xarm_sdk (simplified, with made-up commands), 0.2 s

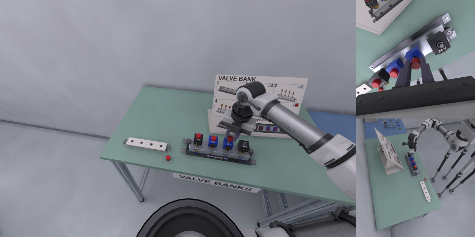R 646 -135 122, 0 0 -100, -34 -94 0, 21. Base. Camera 249 15 613, 68 13 -72, 19 -98 0
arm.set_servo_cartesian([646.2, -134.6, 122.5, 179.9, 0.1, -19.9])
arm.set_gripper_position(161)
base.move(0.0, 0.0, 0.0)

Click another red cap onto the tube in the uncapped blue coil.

arm.set_servo_cartesian([646.9, -133.5, 105.5, 180.1, 0.1, -19.8])
arm.set_gripper_position(74)
